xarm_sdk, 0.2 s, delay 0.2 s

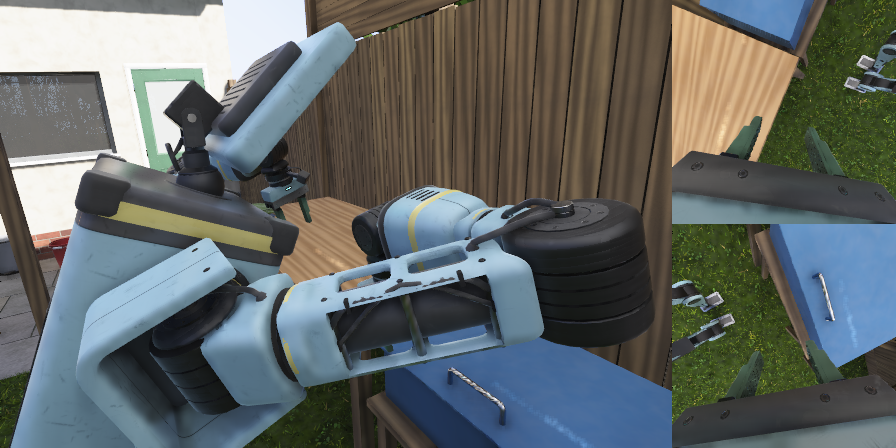R 383 -146 395, 21 0 -98, 96 -18 20, 60. L 381 307 496, 26 0 -97, -95 -16 -26, 60. Base. Camera 17 -615 776, 44 85 -28, 88 -48 -6
right.set_servo_cartesian([382.7, -145.9, 395.5, 168.3, -2.0, 79.8])
right.set_gripper_position(462)
left.set_servo_cartesian([380.8, 306.7, 496.2, -165.0, -2.4, -80.9])
left.set_gripper_position(464)
base.move(0.0, 0.0, 0.0)

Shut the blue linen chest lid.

right.set_servo_cartesian([381.7, -144.0, 396.2, 168.3, -1.9, 79.8])
left.set_servo_cartesian([379.7, 308.8, 495.9, -165.0, -2.4, -80.9])
base.move(-4.6, 31.2, 0.0)
